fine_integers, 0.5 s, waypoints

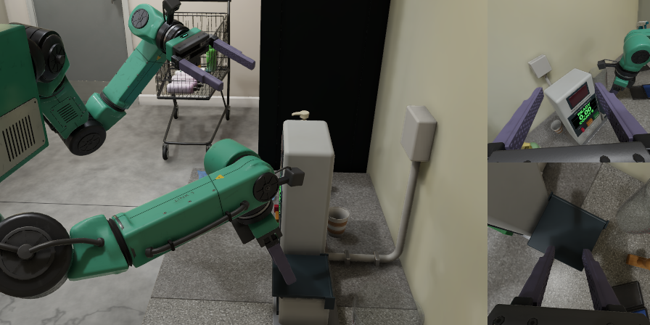R 551 93 103, 34 19 -92, 50 -87 0, 43. L 421 294 374, 87 -42 -27, -48 -85 -21, 80. Camera 611 -539 638, -18 87 -47, 98 20 0
55117,9274,10340,-28842,-7676,-5819,4262,42114,29428,37365,22601,-7992,18075,8000

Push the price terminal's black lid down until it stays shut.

52873,7969,19129,-28822,-7658,-5863,8000,41704,29296,37558,22595,-8005,18101,8000
